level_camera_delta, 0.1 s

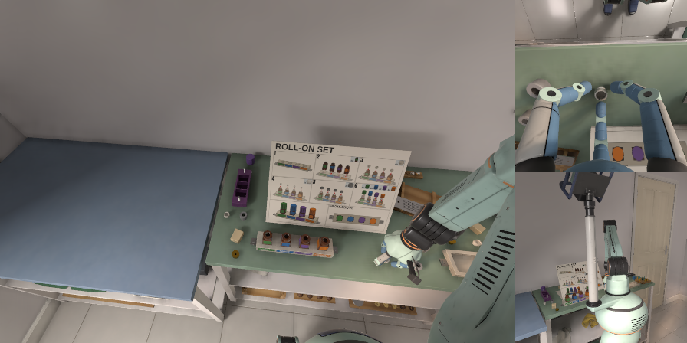R 412 742 231, -1 100 -1, -79 0 61, 33, tips 0 -25 147, 21 12 147, -21 12 146. Base. Camera 1562, 0 78 62, 100 0 0

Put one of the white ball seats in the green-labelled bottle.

R500500500500500500499t500502500i498499500m502499500 B500500500
